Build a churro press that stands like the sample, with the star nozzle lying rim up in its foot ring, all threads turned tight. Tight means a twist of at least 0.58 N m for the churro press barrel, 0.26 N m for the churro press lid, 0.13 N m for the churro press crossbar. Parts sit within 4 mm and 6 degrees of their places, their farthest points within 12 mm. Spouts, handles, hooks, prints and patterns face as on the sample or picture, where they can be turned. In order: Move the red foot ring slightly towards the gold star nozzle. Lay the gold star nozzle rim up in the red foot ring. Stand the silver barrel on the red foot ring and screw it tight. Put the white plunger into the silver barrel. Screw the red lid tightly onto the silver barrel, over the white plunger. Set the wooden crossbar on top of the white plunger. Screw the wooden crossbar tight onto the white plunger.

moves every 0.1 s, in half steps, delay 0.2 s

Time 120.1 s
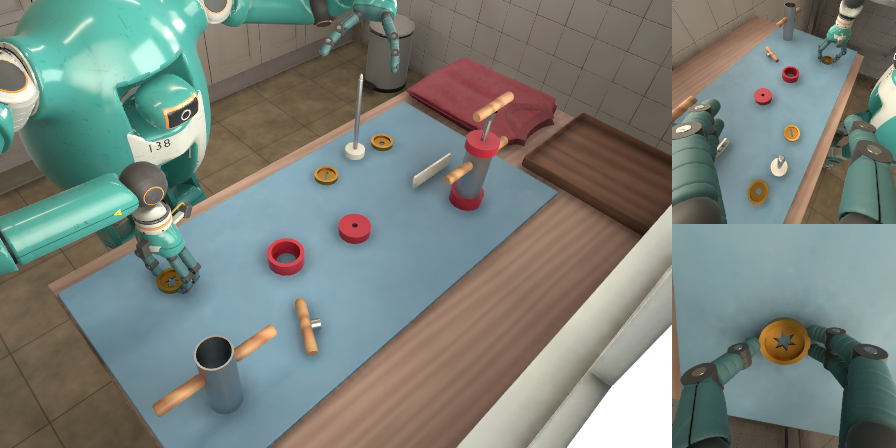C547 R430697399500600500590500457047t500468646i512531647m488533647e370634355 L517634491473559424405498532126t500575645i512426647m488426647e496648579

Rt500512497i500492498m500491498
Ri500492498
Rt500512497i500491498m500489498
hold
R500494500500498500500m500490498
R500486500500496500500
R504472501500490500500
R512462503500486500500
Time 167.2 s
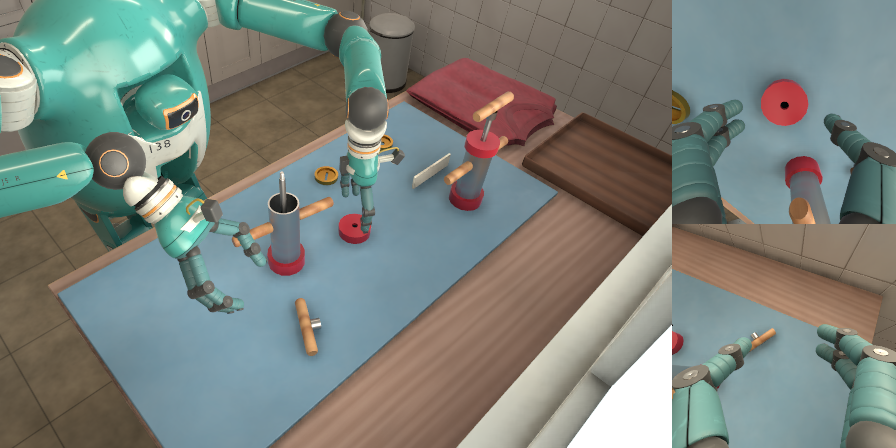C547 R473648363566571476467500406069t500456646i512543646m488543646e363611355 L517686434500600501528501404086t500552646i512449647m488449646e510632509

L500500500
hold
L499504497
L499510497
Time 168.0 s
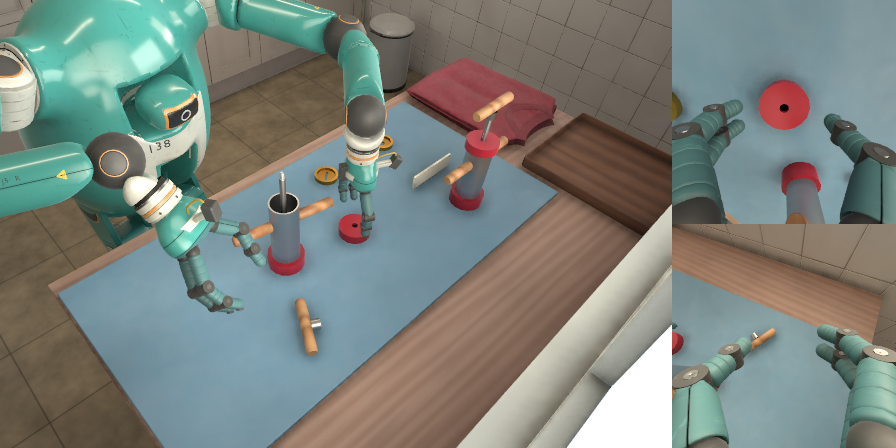C547 R473649363566571476467500406069t500456646i512543646m488543646e363611355 L516689434500600500529500404086t500552646i512449647m488449646e510634508

L499534497
L500532500
L500522500
L500512500
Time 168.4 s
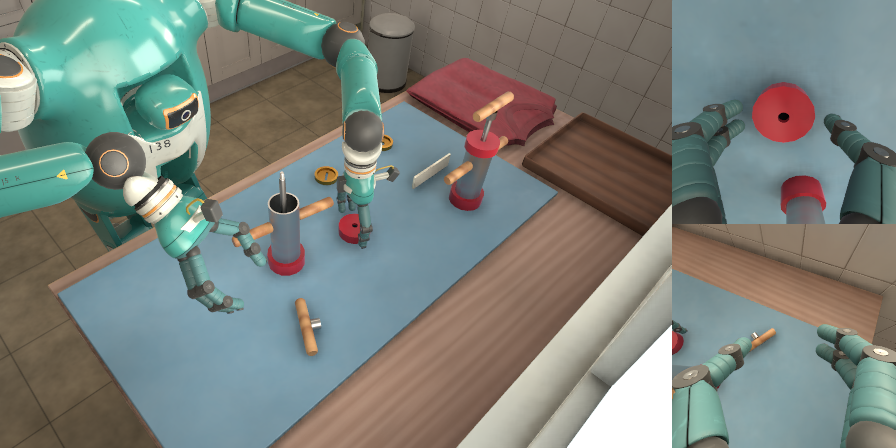C547 R473649363566571476467500406069t500456646i512543646m488543646e363611355 L516697433500600500528500404086t500552646i512449647m488449646e509637508

L500506500
hold
hold
Rt500496500i500504500m500504500 Lt500494500i500504500m500505500
Rt500491500i500509500m500509500 Lt500486500i500512500m500513500
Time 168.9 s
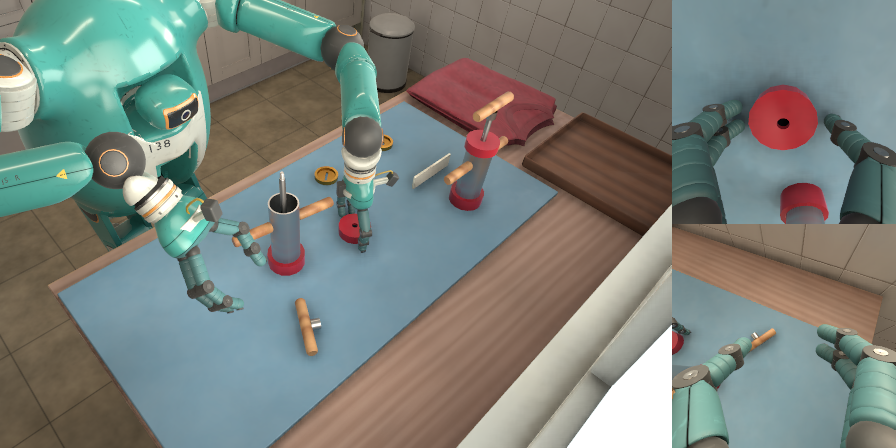C547 R473648363566571476467500406069t500456646i512543646m488543646e363611355 L516699433500600500529500404086t500552646i512449647m488449646e509638508

hold
Lt500492499i500512500m500512500
Li500512500m500512500
Lt500509500i500512500m500499500
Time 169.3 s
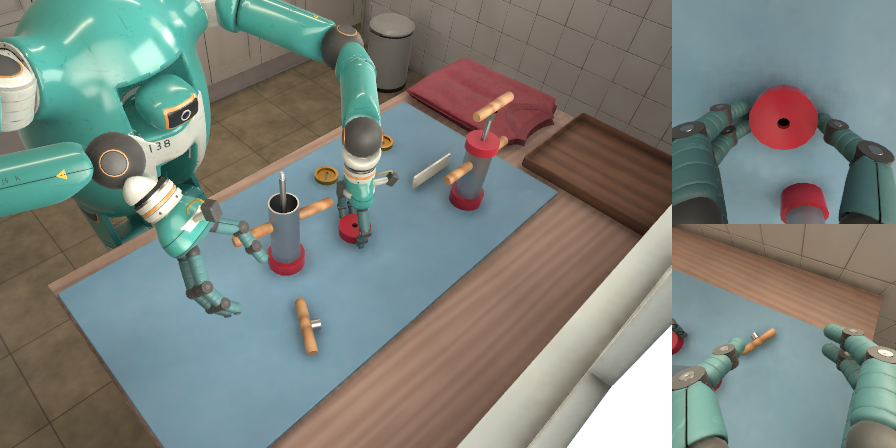C547 R473649363566571476467500406086t500448646i512551646m488551646e363611355 L516698433500600500529500404064t500541646i512459647m488460646e509638508

Lt500487498i500507499m500508499
Lt500470494i500514498m500516497
R499500502 Lt500459488i500521495m500526494
R493506506500494500500 L500494500t500464489i500523495
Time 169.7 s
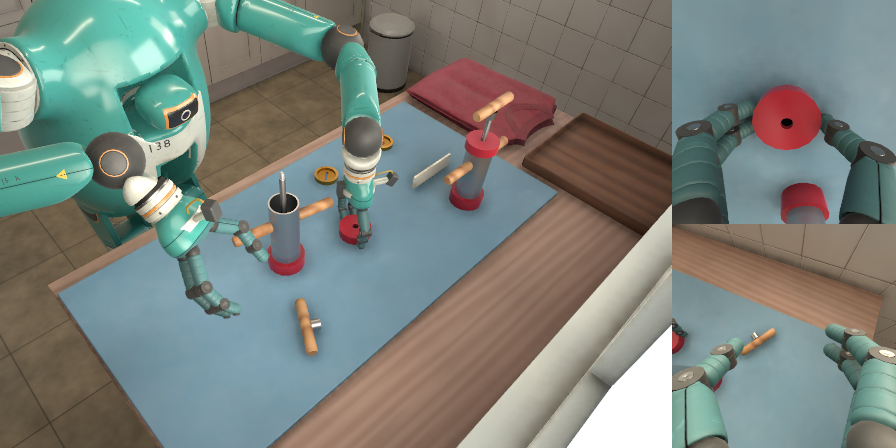C547 R473649363566571476467500406087t500447646i512551646m488551646e363611355 L516699433500600500529500404060t500541645i512463646m488464646e509638508

R486514514502488501500 L499486502500496500500t500463488i500527494m500529493
R473526526504478501500 L500468500498488499500
R462538537506468502500 L498450499498480499500
R452550545506460500500 L495430496500468500500
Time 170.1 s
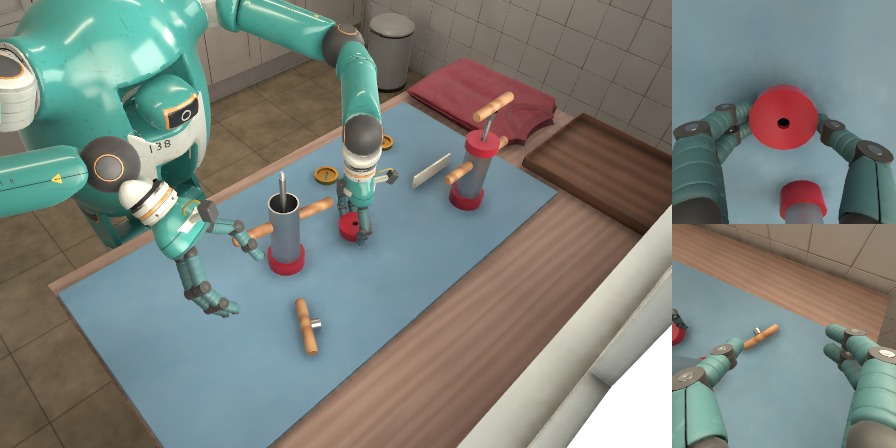C547 R470652366568572483476501403087t500447646i512551646m488551646e359611355 L516695433500600500532500405059t500539645i512462646m488463646e509637508

R447558552508456497500 L493416495500456500500
R452562556509454495500 L490402494500444500500
R466562558507452492500 L490396494499438502500
R492562559505454487500e500522496 L490394494499436502500e497432486
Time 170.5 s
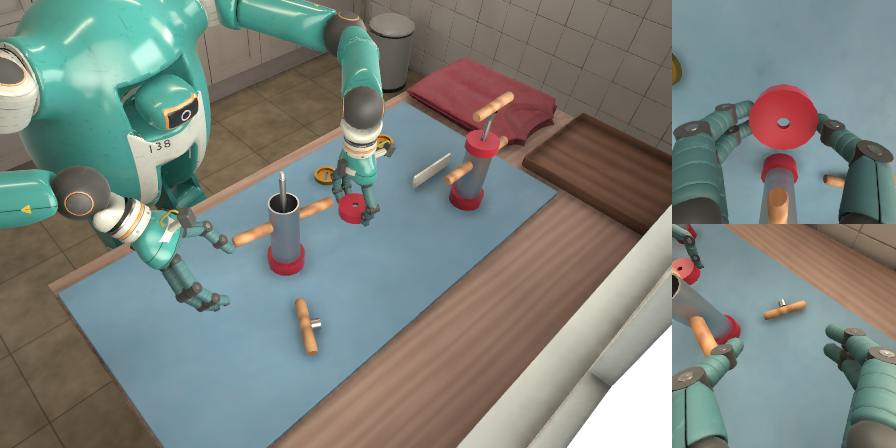C547 R459664378570570509507505400087t500447646i512551646m488551646e346611357 L515677432500600500561500421059t500539645i512462646m488463646e510628507

R516562562507454483500 L488392493502432501500e494414487
R533560563506456481500 L488392493502432501500e488410487
R542560562504458478500 L488394493499434502500e481412488
R544552556505462476500 L488390493499434502500e474408490
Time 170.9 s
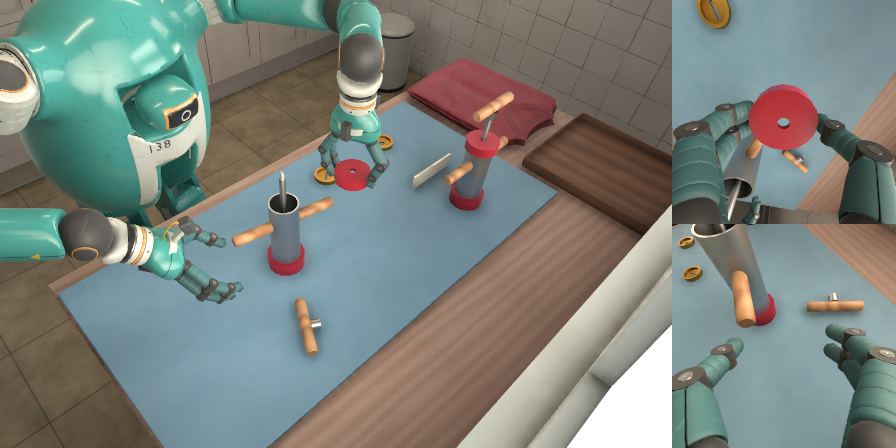C547 R461677392571561536541507409087t500447646i512551646m488551646e350621355 L512654431500600500592500460059t500539645i512462646m488463646e508611504

R538548550504470478500 L484396492500432500500e469412486
R525536536502480484500 L472418483500434500500e465424480
R515518521503488488500 L456430474499434502500e463438475
R505506509500494494500 L437456462499434502500
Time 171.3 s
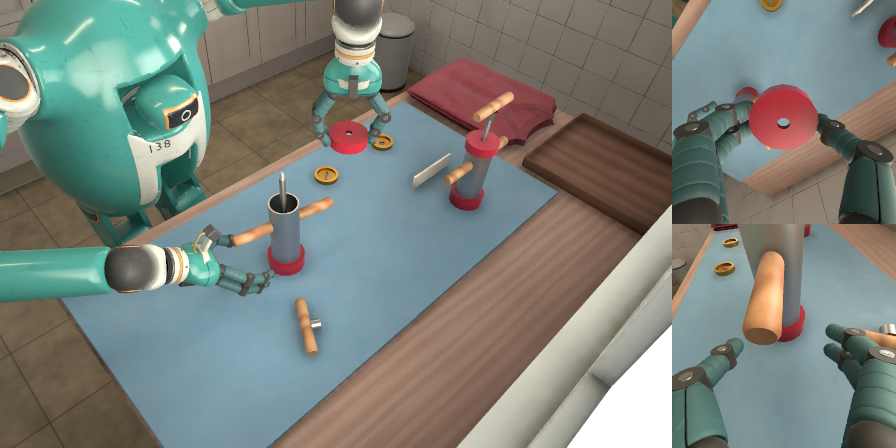C547 R469686402569549553560502420087t500447646i512551646m488551646e359640355 L508632428500600500600500510059t500539645i512462646m488463646e502592501

R501504503 L421484454500432500500
L417504450500434500500
L420520451499436502500
L436532462499440502500
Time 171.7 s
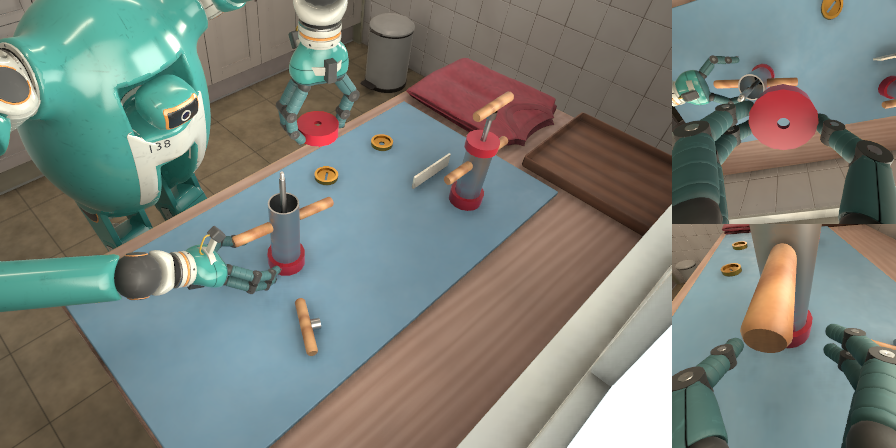C547 R470687403569547555563500422087t500447646i512551646m488551646e359643356 L492627419500600500582500557059t500539645i512462646m488463646e494586492

L455536473500448500500
L475532486500464500500
L490524494499478502500
L498512499499488502500
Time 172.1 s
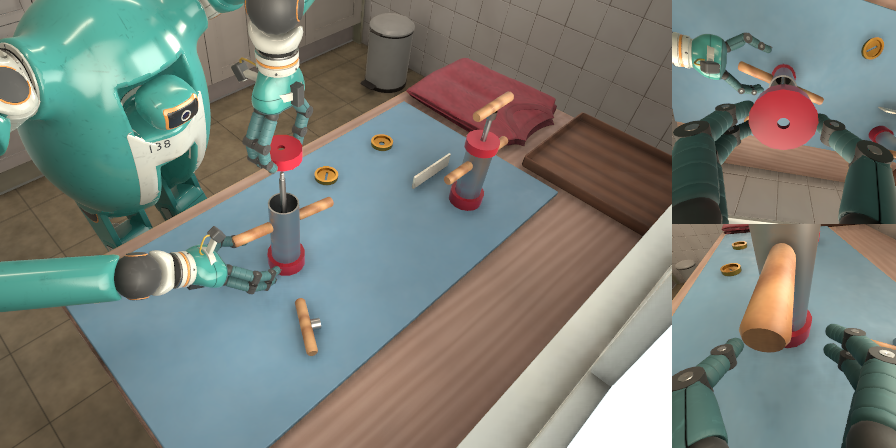C547 R470687403569547555563500422087t500447646i512551646m488551646e359643356 L482634413501600500556499583059t500539645i512462646m488463646e491587487

L500502500
hold
hold
L500502500
L503506499
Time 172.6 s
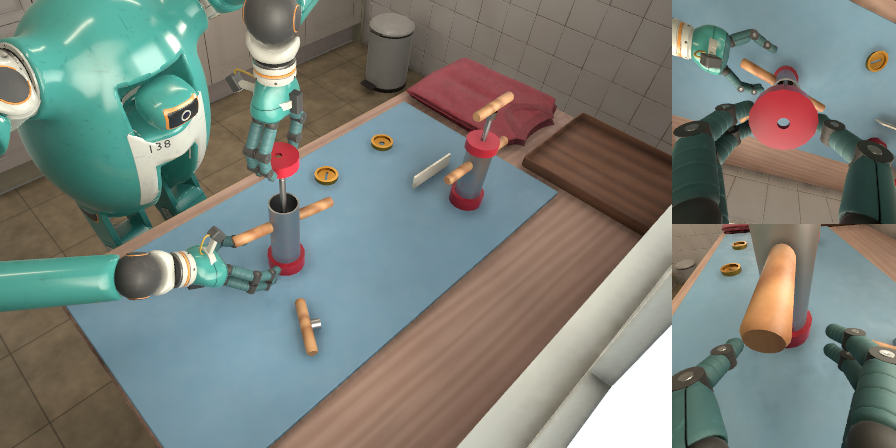C547 R470687403569547555563500422087t500447646i512551646m488551646e359643356 L481635413500600500551500586059t500539645i512462646m488463646e491588487

L504514500
L504520501
L504524501
L504528500
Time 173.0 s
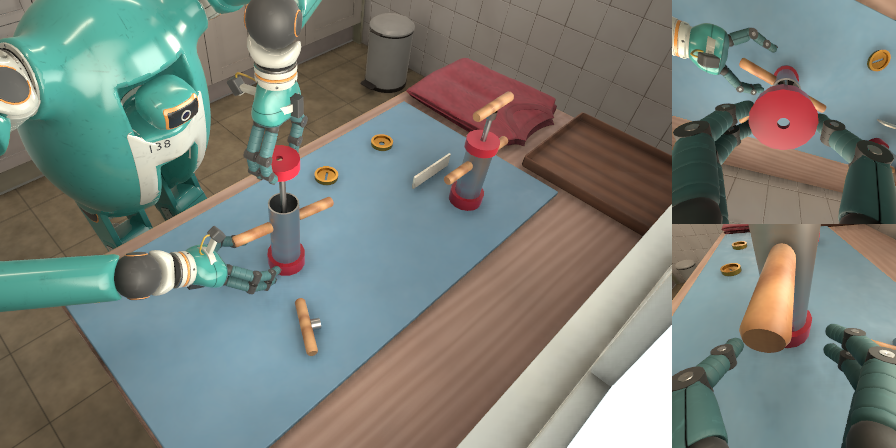C547 R470687403569547555563500422087t500447646i512551646m488551646e359643356 L482638413500600500551500586059t500539645i512462646m488463646e492589487

L503532499
L500534500
L500538500500498500500
L500542500500496500500
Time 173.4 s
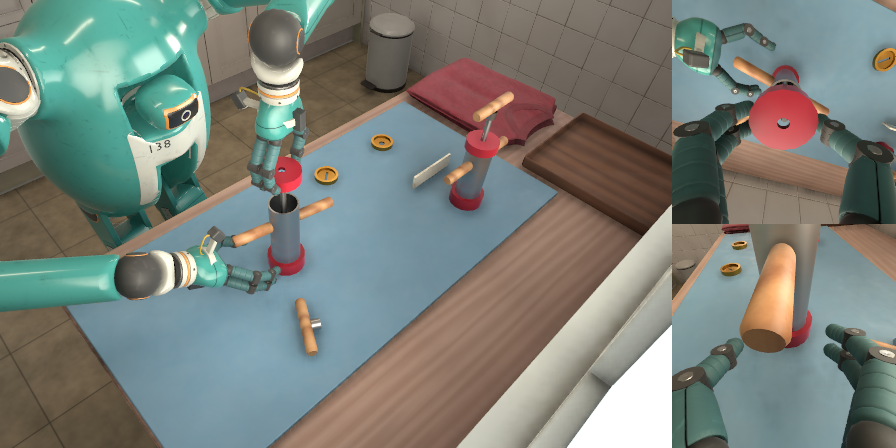C547 R470687403569547555563500422087t500447646i512551646m488551646e359643356 L482645413500600500551500586059t500539645i512462646m488463646e493592487

L500542500500496500500
L502538501500496500500
L499528502500496500500
L500516500
